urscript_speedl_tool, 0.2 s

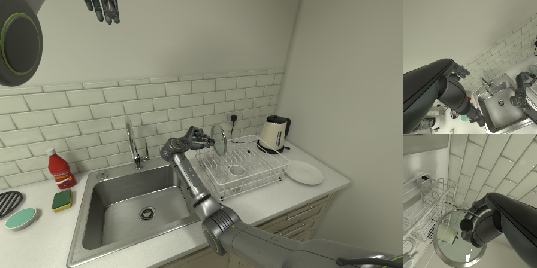R 37 453 738, 90 26 35, -36 0 93, 31, tips 19 30 148, 29 80 149, 8 79 149, -12 51 67, -26 49 60. L -223 -52 521, 0 100 0, 37 0 -93, 114, tips 18 13 147, 25 -124 148, 5 -124 149, -15 -125 145, -33 -123 122. Camera 842, 0 49 87, 100 0 0

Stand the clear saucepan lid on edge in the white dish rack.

speedl(in_tool([0.018, 0.002, -0.001, -0.04, 0.09, -0.01]), a=5) # right
rq_move(219) # right
set_thumb([0.000, 0.000, 0.000]) # right
set_index([0.000, 0.000, 0.000]) # right
set_middle([0.000, 0.000, 0.000]) # right
set_ring([0.000, 0.000, 0.000]) # right
set_little([0.000, 0.000, 0.000]) # right
speedl(in_tool([0.000, 0.000, 0.000, 0.00, 0.00, 0.00]), a=5) # left
rq_move(0) # left
set_thumb([0.000, 0.000, 0.000]) # left
set_index([0.000, 0.000, 0.000]) # left
set_middle([0.000, 0.000, 0.000]) # left
set_ring([0.000, 0.000, 0.000]) # left
set_little([0.000, 0.000, 0.000]) # left
